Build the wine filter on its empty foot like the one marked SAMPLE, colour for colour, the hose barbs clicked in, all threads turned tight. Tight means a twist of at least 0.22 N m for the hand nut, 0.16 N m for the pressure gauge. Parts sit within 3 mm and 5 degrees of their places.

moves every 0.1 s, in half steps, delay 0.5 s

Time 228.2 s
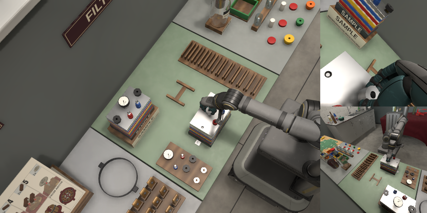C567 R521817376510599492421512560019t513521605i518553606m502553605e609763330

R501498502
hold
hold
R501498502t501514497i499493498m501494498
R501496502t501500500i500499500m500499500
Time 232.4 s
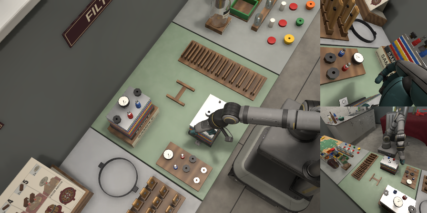C567 R514819348506600498400506497027t513512592i513567593m505536563e613757339

R502552470t500501500i500499500m500500501e478518476
R501536487t500503499i500497499m500500499e488516477
Rt500499501i499503501m500500501e494510483
R500508500
hold
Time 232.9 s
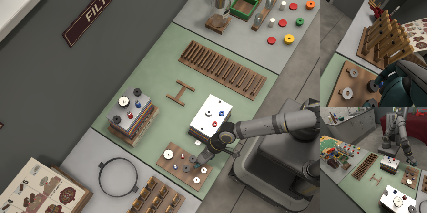C567 R515835324500600500416501445023t513514591i514563592m505536562e607756345

Ri500501500
hold
hold
R499512503500498500500e496508490
R499526503e490514480
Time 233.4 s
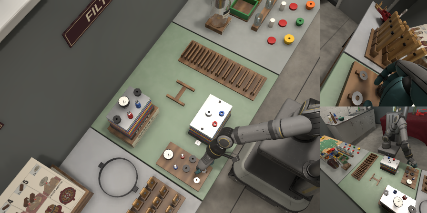C567 R515841321500600500419500442020t513516591i514562591m505536562e605759341

R498540504e485520476
R498544504e482522476
R498542504e483522477
R499534503e487518480
R499522503e493512485
hold
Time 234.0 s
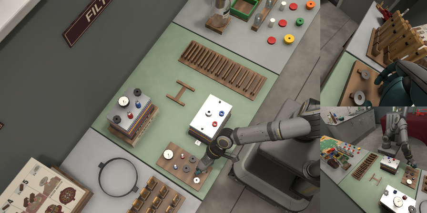C567 R515844321500600500419500441021t513516591i514562591m505536563e604760340

hold
hold
hold
R501500502t501505500i500495500
R500502500
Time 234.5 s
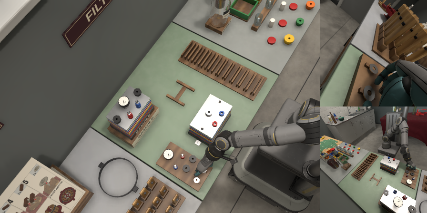C567 R515851321500600500419500441021t513516591i514562591m505536563e601763335

Ri501495500
Ri501495500
R499500503t501502499i501495500
Ri500495500
Rt500503500i500495500
Rt500503500i500495500
Rt499501499i500499499
